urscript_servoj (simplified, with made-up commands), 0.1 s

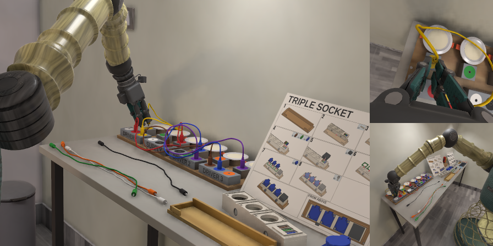R joints 118 -5 17 63 -45 -46 76, 1019 -78 913, 35 -26 -90, -57 -82 1, 12. Torso joints 600. Camera -924 -935 1422, 91 33 -24, 35 -94 4
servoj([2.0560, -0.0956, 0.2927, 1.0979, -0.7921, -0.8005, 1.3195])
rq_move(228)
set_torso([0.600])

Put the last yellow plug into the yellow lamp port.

servoj([2.0542, -0.0962, 0.2920, 1.0970, -0.7922, -0.7999, 1.3197])
rq_move(255)
